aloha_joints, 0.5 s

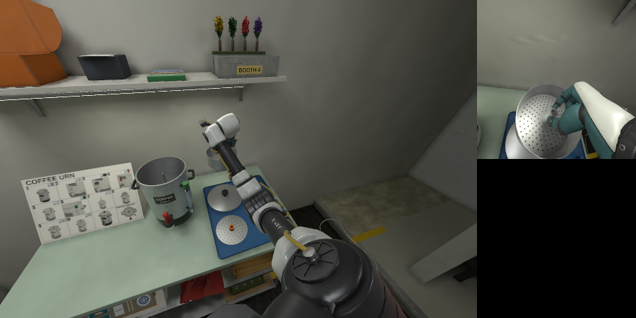R joints 43 31 85 7 -94 46, 573 -493 321, 17 12 -98, 60 -80 0, 6, tips 17 31 125, 18 60 126, 7 45 63, -10 43 56, -22 42 51. Torso joints 388. Base. Head -46 35. Camera 61 -69 747, 56 -59 -58, -72 -69 1
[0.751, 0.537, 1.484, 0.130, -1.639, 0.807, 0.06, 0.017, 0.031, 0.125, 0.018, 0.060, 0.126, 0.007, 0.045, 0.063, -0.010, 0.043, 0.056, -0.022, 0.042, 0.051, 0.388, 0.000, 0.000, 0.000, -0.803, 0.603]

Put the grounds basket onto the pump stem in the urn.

[0.987, 0.214, 1.390, -0.211, -1.770, 0.753, 0.00, 0.020, 0.049, 0.119, 0.019, 0.042, 0.119, 0.007, 0.045, 0.063, -0.011, 0.043, 0.056, -0.022, 0.042, 0.051, 0.388, 0.000, 0.000, 0.000, -0.802, 0.604]
